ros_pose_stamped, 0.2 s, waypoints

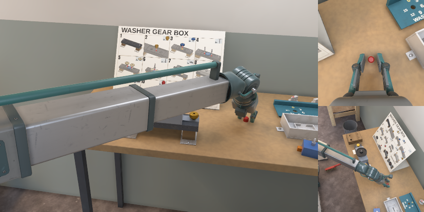R 831 -678 21, 57 -24 -79, -39 -92 0, 32. Camera -53 -495 507, 87 13 -47, 16 -99 2
pose: {position: {x: 0.8314, y: -0.6779, z: 0.0210}, orientation: {x: 0.927, y: -0.189, z: 0.318, w: 0.065}}
gripper: {position: 0.0315}

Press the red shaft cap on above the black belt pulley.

pose: {position: {x: 0.8314, y: -0.6779, z: 0.0211}, orientation: {x: 0.927, y: -0.190, z: 0.318, w: 0.065}}
gripper: {position: 0.0000}
